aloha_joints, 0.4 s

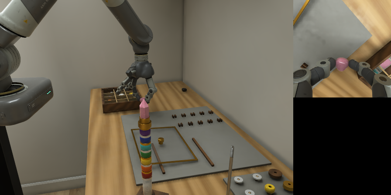R joints -11 37 28 105 -37 51 -105, 506 297 100, -1 1 -100, -80 59 1, 27, tips 0 -26 176, 30 126 156, 0 24 177, -30 126 156. Torso joints 745. Base. Camera 555 -752 486, -3 94 -35, 100 2 -3
[-0.195, 0.652, 0.490, 1.835, -0.645, 0.886, -1.835, 0.17, 0.000, -0.026, 0.176, 0.030, 0.126, 0.156, 0.000, 0.024, 0.177, -0.030, 0.126, 0.156, 0.745, 0.000, 0.000, 0.000]

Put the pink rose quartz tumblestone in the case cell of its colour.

[-0.340, 0.630, 0.522, 1.857, -0.652, 0.899, -1.708, 0.08, 0.000, -0.020, 0.174, 0.030, 0.125, 0.156, 0.000, 0.016, 0.175, -0.030, 0.125, 0.156, 0.745, 0.000, 0.000, 0.000]
